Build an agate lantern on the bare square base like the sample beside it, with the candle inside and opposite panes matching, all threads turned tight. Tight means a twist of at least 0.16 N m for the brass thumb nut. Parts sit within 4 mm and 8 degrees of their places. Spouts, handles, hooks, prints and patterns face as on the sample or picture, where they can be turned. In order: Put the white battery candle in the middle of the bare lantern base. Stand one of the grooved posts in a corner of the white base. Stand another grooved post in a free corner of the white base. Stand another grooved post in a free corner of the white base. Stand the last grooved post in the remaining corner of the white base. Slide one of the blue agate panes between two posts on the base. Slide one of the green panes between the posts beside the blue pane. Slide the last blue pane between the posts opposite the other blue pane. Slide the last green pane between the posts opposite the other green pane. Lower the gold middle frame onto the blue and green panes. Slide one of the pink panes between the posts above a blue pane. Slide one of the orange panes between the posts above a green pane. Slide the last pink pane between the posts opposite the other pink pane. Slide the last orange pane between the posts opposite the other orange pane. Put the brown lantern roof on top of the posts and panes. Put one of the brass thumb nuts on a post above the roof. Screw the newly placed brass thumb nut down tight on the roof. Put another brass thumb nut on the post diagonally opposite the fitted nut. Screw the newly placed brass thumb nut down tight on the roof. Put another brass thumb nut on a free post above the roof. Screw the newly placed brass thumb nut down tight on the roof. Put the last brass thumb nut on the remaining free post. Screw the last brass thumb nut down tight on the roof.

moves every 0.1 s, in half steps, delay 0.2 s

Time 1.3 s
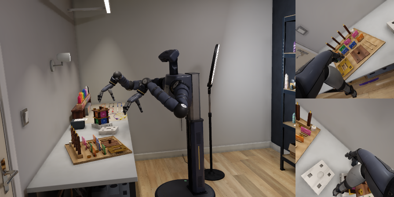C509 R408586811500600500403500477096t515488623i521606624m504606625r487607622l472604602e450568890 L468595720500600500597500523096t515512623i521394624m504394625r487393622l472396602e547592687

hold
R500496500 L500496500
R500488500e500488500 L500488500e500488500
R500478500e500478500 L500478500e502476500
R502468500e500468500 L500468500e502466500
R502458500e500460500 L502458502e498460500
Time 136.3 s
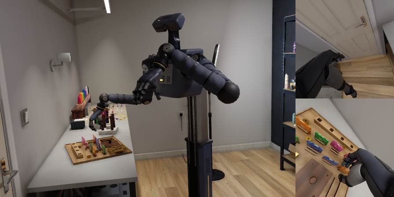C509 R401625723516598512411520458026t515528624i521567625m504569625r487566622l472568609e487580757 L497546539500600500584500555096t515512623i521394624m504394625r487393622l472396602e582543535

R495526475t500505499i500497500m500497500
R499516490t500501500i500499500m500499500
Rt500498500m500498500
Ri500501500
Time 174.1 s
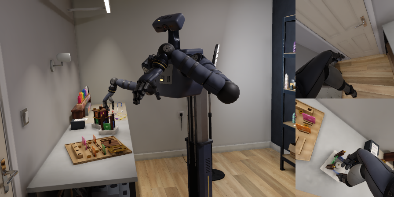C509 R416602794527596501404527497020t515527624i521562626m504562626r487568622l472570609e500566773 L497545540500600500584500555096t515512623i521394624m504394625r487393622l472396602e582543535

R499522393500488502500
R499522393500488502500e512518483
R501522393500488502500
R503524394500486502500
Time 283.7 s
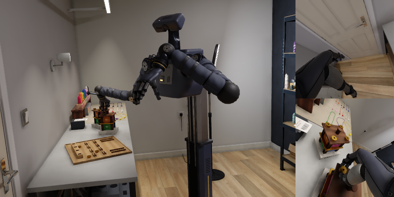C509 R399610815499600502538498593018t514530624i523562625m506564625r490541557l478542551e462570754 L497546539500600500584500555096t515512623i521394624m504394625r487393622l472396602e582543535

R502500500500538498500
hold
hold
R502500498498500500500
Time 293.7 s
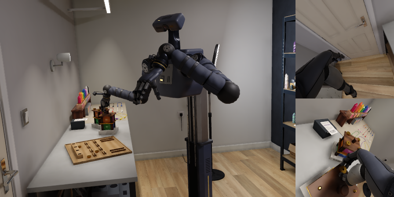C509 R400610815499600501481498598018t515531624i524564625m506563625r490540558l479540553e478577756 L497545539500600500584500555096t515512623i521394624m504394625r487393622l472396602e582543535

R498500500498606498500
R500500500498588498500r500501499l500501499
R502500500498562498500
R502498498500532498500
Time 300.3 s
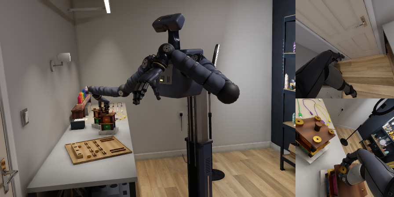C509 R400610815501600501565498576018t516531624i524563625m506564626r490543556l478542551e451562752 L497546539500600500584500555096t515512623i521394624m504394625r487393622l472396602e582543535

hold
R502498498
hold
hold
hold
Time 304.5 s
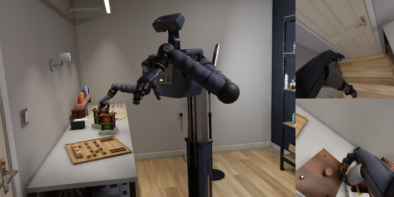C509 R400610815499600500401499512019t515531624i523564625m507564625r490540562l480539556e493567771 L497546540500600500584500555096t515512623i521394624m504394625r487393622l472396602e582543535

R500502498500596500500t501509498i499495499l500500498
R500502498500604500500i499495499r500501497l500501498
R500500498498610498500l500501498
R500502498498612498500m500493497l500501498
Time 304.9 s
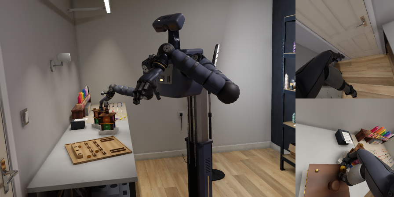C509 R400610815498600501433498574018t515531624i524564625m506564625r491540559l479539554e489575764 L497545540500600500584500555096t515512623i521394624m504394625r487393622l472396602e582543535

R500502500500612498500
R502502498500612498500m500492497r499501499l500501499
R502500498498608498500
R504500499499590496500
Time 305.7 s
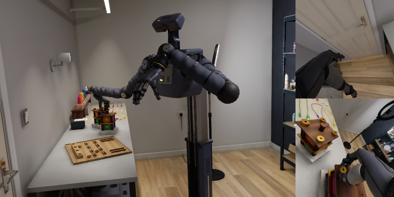C509 R399610815501600502564498577018t514531624i524563625m506564626r490542556l478541551e452562752 L497546540500600500584500555096t515512623i521394624m504394625r487393622l472396602e582543535

hold
R504500499498498500500t502506498i499498499m500495498
R504500499498496500500t500502500i500499500m500499500
R504500497498494498500t500499500i500501500m500501500
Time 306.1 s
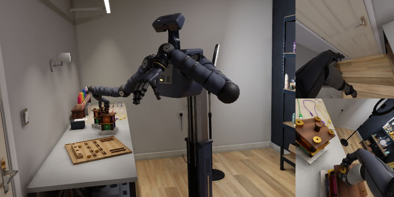C509 R400610815501600502565498576018t515530624i524563625m506564625r490543556l478541551e453562752 L497545540500600500584500555096t515512623i521394624m504394625r487393622l472396602e582543535

R504500497496492498500t500498500i500503500m500503500
R504502499496492498500t500497500i500504500m500504500
R502502500498490500500t500495500i500504500m500505500r500499501l500500501
R500500500500476500500i500504500m500503500r500498504e531522510
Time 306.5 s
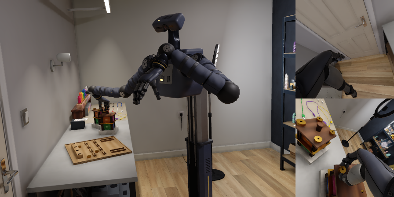C509 R400610815501600501561498579022t515528624i524566625m507566626r490543556l478541551e454564753 L497546540500600500584500555096t515512623i521394624m504394625r487393622l472396602e582543535

R502500500500456500500i500502500l500498505
R502502500500426502500r500498507l500499503
R502502500500400502500r500499505l501497504
R504500501500388500500r500500504l501498503
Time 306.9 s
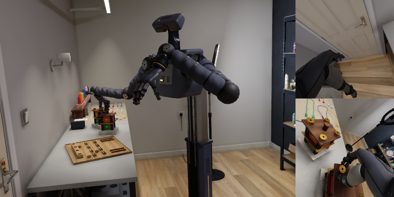C509 R400610815501600501539499592030t515524624i524570625m507570626r490541559l478540554e465571755 L497546539501600500584500555096t515512623i521394624m504394625r487393622l472396602e581543535

R502498500500386500500r500500502e604510537
R500498502500384500500r500500502
R500500502500386500500r500500502l500501501
R502502502500396502500
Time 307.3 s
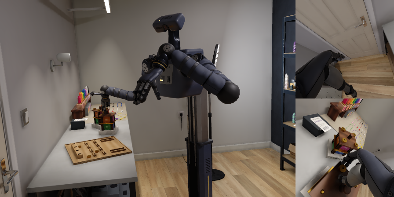C509 R400610814501600502457499590031t515524624i524570625m507570626r490540564l479538558e487575763 L497545539500600500584500555096t515512623i521394624m504394625r487393622l472396602e582543535

R502500502498404502500l500501501
R500498502498414502500l500500501
R498498502500424502500
R498500500500444502500
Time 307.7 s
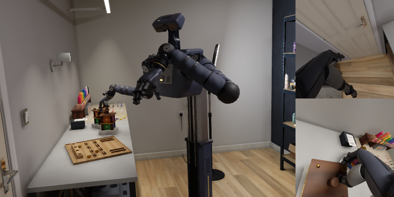C509 R401610815500600502406500534031t515524624i524570625m507570626r490540566l479539559e493567771 L497545540500600500584500555096t515512623i521394624m504394625r487393622l472396602e582543535

R498500500500474502500
hold
hold
hold
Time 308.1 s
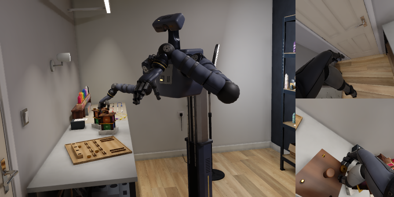C509 R400610815498600501400498502031t515524624i524570625m507570626r490540566l478539559e491564773 L497546540500600500584500555096t515512623i521394624m504394625r487393622l472396602e582543535

R500498502498500500500t500505500i500495500m500494500
R496498503
R496500501498500500500t500505500i500495500m500497499
Rt500501500i499500500m499498499
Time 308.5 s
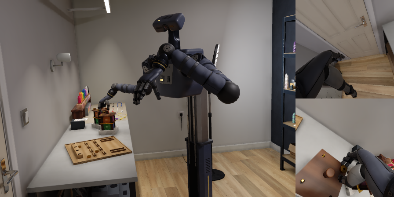C509 R400610815498600500400498502027t515526624i524567625m507568626r490540566l478539559e490563773 L497546539500600500584500555096t515512623i521394624m504394625r487393622l472396602e582543535

Rt500504498i499499499m499497498r500500499l501501499
R502498500500504500500t500506498i499498499m500496499r500500497l501500497
R502500500500528500500t500504499i500499500m500497499
R500500500500554498500i500499500m500497499r500500497l500500497
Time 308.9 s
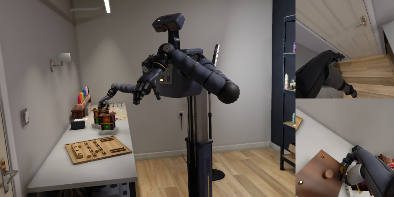C509 R400610815498600500400498502020t515530624i523565625m506565625r490540566l479539559e490564773 L497546539500600500584500555096t515512623i521394624m504394625r487393622l472396602e582543535

R500498498500574498500t500504499i500498500m500496499r500500497l500500498
R500500498500584500500t501505499l500501498e505534474
R500500498500582502500t501506498i500497499m500495498r500500497l501501498
R500500498500576500500t502507498m500494498r500500497l501501498
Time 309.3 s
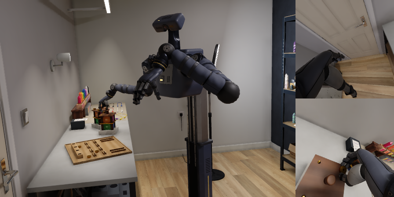C509 R400610815499600500410499545019t514530624i524564625m506565625r490540562l479539555e493569770 L497545540500600500584500555096t515512623i521394624m504394625r487393622l472396602e582543535

R500500500500556500500t502508498i499497499m499493498l500501498
R500498500500526500500t503508498r500501497
Ri499496499l500501498
Rl500501499
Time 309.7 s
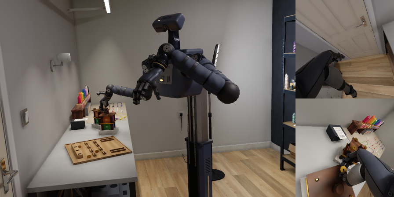C509 R399610815498600501441498581018t514531623i524564625m506565625r491540559l479540553e489573765 L497546539501600500584500555096t515512623i521394624m504394625r487393622l472396602e582543535

Rr499501499l500501499
R500498498500498500500t501504499i500498500m500497499
R500498498500496500500t499500500i500501500m500501500r500500501l500499501
R502500498500494498500t500499500i500502500m500502500l500499501
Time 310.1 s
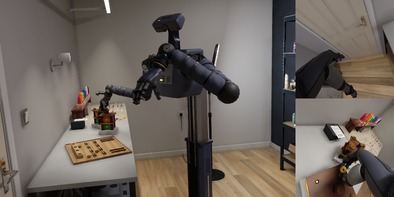C509 R400610815499600501441499581018t515531623i524564625m506564625r490542557l478542551e489573765 L497545540500600500584500555096t515512623i521394624m504394625r487393622l472396602e582543535

R502500500500494498500t500497500i500503500m500503500
R502500500500494500500t500497500i500503500m500503500
R500500500500492500500
R500500500500484500500t500498500m500502500
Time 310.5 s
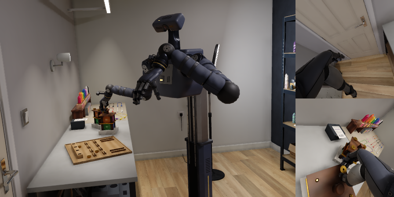C509 R400610815500600501438499578023t515529624i524566625m506567626r490541558l478541552e490573766 L497546539500600500584500555096t515512623i521394624m504394625r487393622l472396602e582543535

R500498502500470500500t500498500r500500502l500500502
R502500502500448500500i500501500r500499504l501498503
R500500502500426500500t500498501l501499505
R500500502500414502500
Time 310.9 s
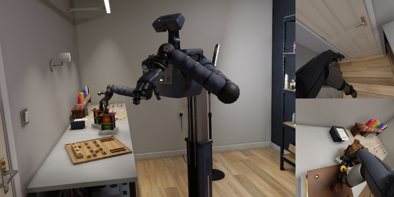C509 R400610815500600501425499566027t515527623i524568625m506569626r490541559l478541553e492570769 L497546539500600500584500555096t515512623i521394624m504394625r487393622l472396602e582543535

R500498502500410502500t501498501m501500500r500500502l500500503
R500500502500412500500r500500502
R498498502500418500500l500500502
R496498499500426502500r500500502
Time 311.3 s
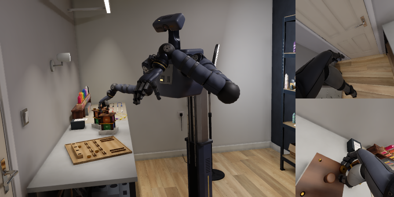C509 R400610816499600500400499507030t515525625i524569625m506570626r491540563l479539558e489562774 L497545540500600500584500555096t515512623i521394624m504394625r487393622l472396602e582543535

R498498500500448502500r500500502
hold
hold
hold
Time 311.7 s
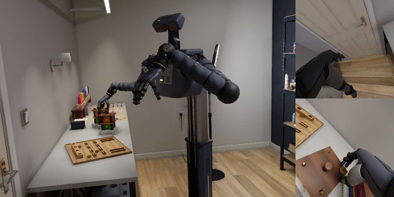C509 R399610816498600499407498463030t515524625i524569625m507569626r491540565l479539559e479555775 L497546540500600500584500555096t515512623i521394624m504394625r487393622l472396602e582543535

hold
Rt500506500i500496501m500494500
R500502502
Rt500506500i500495500m500494500
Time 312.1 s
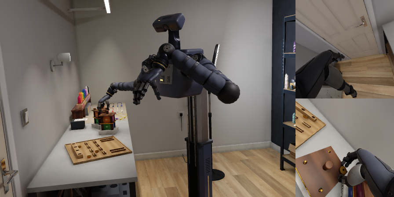C509 R399610816498600500407498463030t515524625i524569625m507569626r491540565l479540559e479555775 L497545539500600500584500555096t515512623i521394624m504394625r487393622l472396602e582543535

Rm500498500
Rt500509497i499494498m499495498l500500499
Rt501516495i499492498m499492497r499500497l500500497
Rt501518494i498490497m499491496l501500497
R500498500500502500500t502518494i498490497m500491496
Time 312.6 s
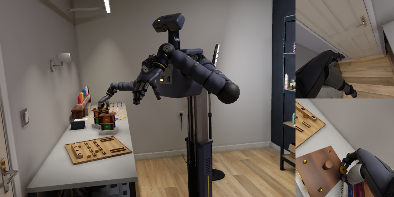C509 R399610816499600500407499463018t515531624i524564625m506563625r490540565l479540558e478555775 L497546540500600500584500555096t515512623i521394624m504394625r487393622l472396602e582543535

R500500500500520500500t502519494i498489497m500491496r500500497l501501498
R500500500500538500500m500491496l500500498
R502500498500548500500t502520493r500500497l500500498
R502502498500550500500r500501497l500500498e553522499
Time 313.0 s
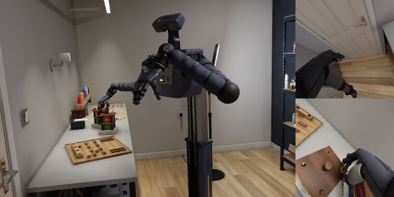C509 R399610816499600500403499477017t515531624i524563625m506562625r490540561l479540555e483558775 L497546539500600500584500555096t515512623i521394624m504394625r487393622l472396602e582543535

R502502500500548500500t503521493m499490496l500501498
R502502500500544500500i498489496r500501497l500501498
R500502500500528502500t504522492i498488496m500489496r500501498l500501498
Rt504523492
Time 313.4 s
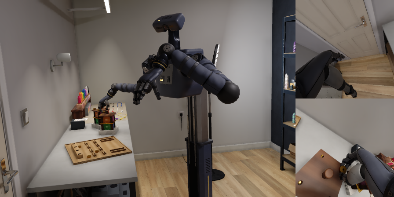C509 R400610816499600500401499512016t514531624i524563626m506562625r490541558l478541553e492562775 L497546539500600500584500555096t515512623i521394624m504394625r487393622l472396602e582543535

R502502500500502500500t504524491i498488496m500489495r500501499l500501499
Ri498487496r500501499
hold
R500502500500504498500
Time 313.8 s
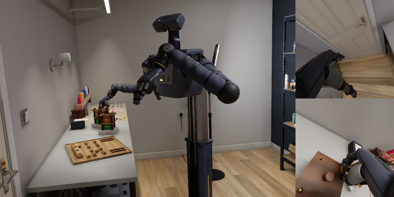C509 R400610816498600501401498517016t514531624i523563625m506562625r490542556l478542551e493563775 L497546540500600500584500555096t515512623i521394624m504394625r487393622l472396602e582543535

R500502498500524498500
R502502498498546500500
R502502498498556500500
R502502498500554498500
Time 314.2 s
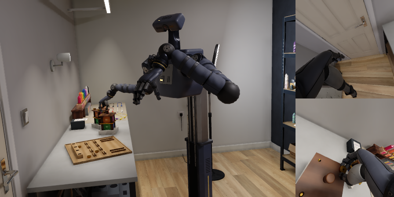C509 R400610816498600501406498534016t514532624i524563626m506563625r490542556l478542551e495564774 L497546540500600500584500555096t515512623i521394624m504394625r487393622l472396602e582543535

R500502500500534498500
R500502500500514500500t506522492r499501500
R502502500
hold
